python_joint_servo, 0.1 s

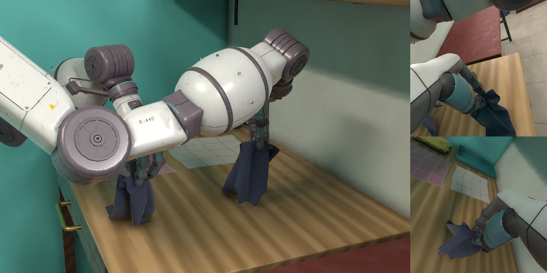R joints 54 18 -26 76 61 -87 -51, 770 -96 167, 0 0 -100, 25 97 -1, 0, tips 21 46 154, 30 67 155, 5 65 155. L joints 32 12 -47 118 28 -86 -1, 473 -146 130, -1 2 -100, -51 86 2, 0, tips 22 -46 154, 31 -65 155, 4 -58 153. Torso joints 552. Base. Camera 288 -1158 543, 30 91 -30, 95 -31 1
right.servo_j([0.938, 0.312, -0.451, 1.330, 1.071, -1.516, -0.882])
right.gripper.move(0.000)
right.move_thumb(0.021, 0.046, 0.154)
right.move_index(0.030, 0.067, 0.155)
right.move_middle(0.005, 0.065, 0.155)
left.servo_j([0.559, 0.213, -0.820, 2.059, 0.484, -1.492, -0.010])
left.gripper.move(0.000)
left.move_thumb(0.022, -0.046, 0.154)
left.move_index(0.031, -0.065, 0.155)
left.move_middle(0.004, -0.058, 0.153)
torso.move(0.552)
base.move(0.000, 0.000, 0.000)

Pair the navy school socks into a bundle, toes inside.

right.servo_j([0.937, 0.312, -0.451, 1.328, 1.072, -1.515, -0.884])
right.move_thumb(0.026, 0.086, 0.135)
right.move_index(0.029, 0.043, 0.142)
right.move_middle(0.007, 0.051, 0.147)
left.servo_j([0.580, 0.195, -0.881, 1.962, 0.467, -1.407, 0.000])
left.move_thumb(0.027, -0.084, 0.136)
left.move_index(0.028, -0.041, 0.142)
left.move_middle(0.007, -0.048, 0.147)
